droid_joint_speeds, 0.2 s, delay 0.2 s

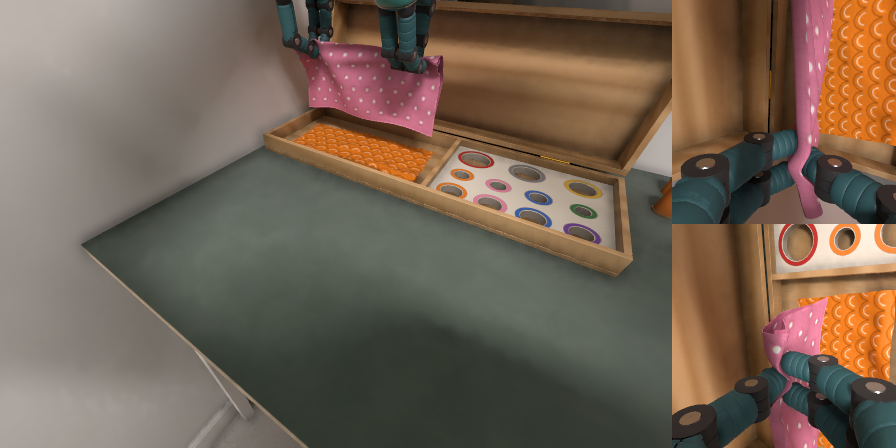R joints 113 19 -105 62 81 -68 -84, 640 -11 170, 48 -23 -85, -77 35 -53, 0, tips 0 -7 147, 12 6 148, -12 6 149. L joints 71 21 -13 60 34 -82 -2, 712 137 169, 47 -20 -86, -79 35 -51, 0, tips 0 16 144, 12 3 145, -12 2 145. Torso joints 468. Base. Head 10 42. Camera 190 15 264, 73 13 -67, 18 -98 0

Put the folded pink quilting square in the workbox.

[-0.11, -0.10, -0.03, -0.32, -0.10, 0.09, -0.14, 1.00, 0.000, 0.000, 0.000, 0.000, 0.000, 0.000, 0.000, 0.000, 0.000, 0.18, -0.09, 0.01, -0.49, -0.01, 0.38, -0.16, 1.00, 0.000, 0.000, 0.000, 0.000, 0.000, 0.000, 0.000, 0.000, 0.000, 0.000, 0.000, 0.000, 0.00, 0.00, 0.00]
